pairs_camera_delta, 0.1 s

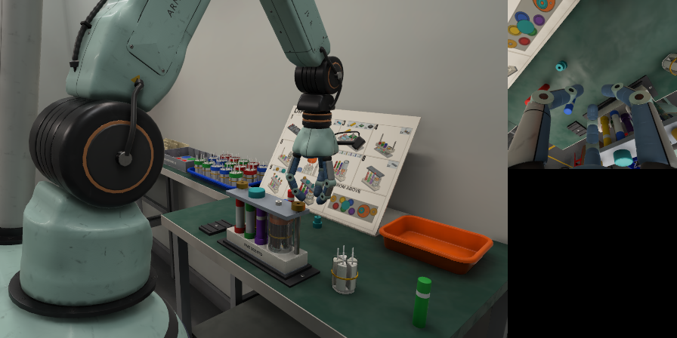R 129 56 785, 0 96 27, -52 23 -82, 32, tips 0 -24 146, 21 12 146, -21 12 147. Base. Camera 360, 0 -97 -25

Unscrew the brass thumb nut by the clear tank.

position x=-20 y=-14 z=-61 rotation rx=-0.5 ry=+4.4 rz=+1.1 grip=-1 thumb thumb_x=+0 thumb_y=+0 thumb_z=+0 index index_x=+1 index_y=+0 index_z=+0 middle middle_x=+0 middle_y=+0 middle_z=+0
